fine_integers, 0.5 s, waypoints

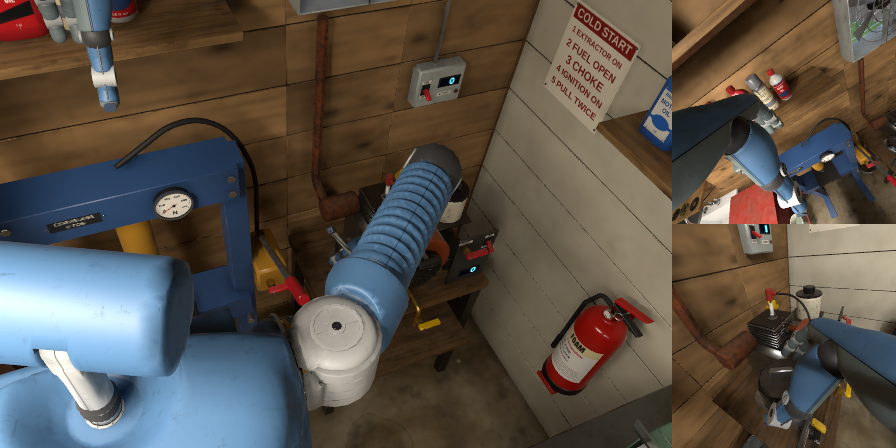R 633 -651 84, 56 14 -82, 24 -97 0, 123, tips 26 0 198, 42 149 200, 11 150 200, -19 65 99. L 501 -96 938, 0 0 -100, -100 0 0, 154, tips 26 17 196, 37 -167 199, 7 -168 200, -22 -168 194. Camera -305 -114 1438, 59 -29 -76, -38 -92 6
63296,-65115,8367,-29075,-3495,-9132,12333,2611,21,19822,4191,14914,19986,1051,14973,19977,-1852,6463,9889,50058,-9638,93803,22232,-22188,-38,15360,2641,1727,19639,3711,-16704,19850,707,-16766,19956,-2207,-16849,19369

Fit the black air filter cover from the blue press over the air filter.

63381,-65211,9003,-28104,-6171,-8838,12419,2634,-38,19818,4185,14954,19981,1133,14969,19979,-1852,6463,10590,49986,-9567,93823,22226,-22191,-38,15360,2641,1727,19639,3711,-16704,19850,707,-16766,19956,-2207,-16849,19369
